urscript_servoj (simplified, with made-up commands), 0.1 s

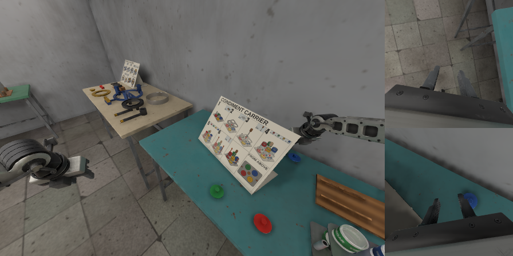R joints 91 74 -120 64 -81 36 8, 488 -615 107, 44 -15 -88, -31 -95 1, 44. L joints 49 63 -57 113 -125 80 53, 465 301 145, 36 5 -93, 13 -99 0, 44. Torso joints 469. Base. Camera 125 -20 557, 78 -18 -60, -23 -97 0
right: servoj([1.5811, 1.2982, -2.0895, 1.1225, -1.4133, 0.6359, 0.1315])
right: rq_move(154)
left: servoj([0.8635, 1.0978, -1.0002, 1.9721, -2.1736, 1.3910, 0.9272])
left: rq_move(152)
set_torso([0.469])
set_base([0.000, 0.000, 0.0000])

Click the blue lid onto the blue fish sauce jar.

right: servoj([1.5416, 1.3349, -2.1427, 1.1416, -1.5373, 0.5637, 0.4335])
